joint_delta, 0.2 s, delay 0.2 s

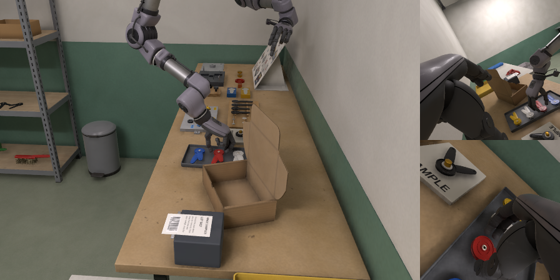R joints -29 5 94 39 -40 -58, 230 -232 846, 0 0 -100, 80 60 0, 43, tips 15 18 124, 23 76 125, 5 76 125, -11 40 66, -27 38 59. L joints -34 44 135 99 -51 -60, 241 151 1150, 0 -58 -82, -34 77 -54, 96, tips 15 12 123, 26 -105 124, 5 -106 125, -11 -40 66, -27 -38 60. Torso joints 721. Base. Camera 860 -1228 1468, -50 74 -44, 83 56 0

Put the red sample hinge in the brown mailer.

R511498474512512482479t500505500i500494500m500492500r500500500l500500499 L500502500502501500500t500500500r500500501l500500500 B500500500
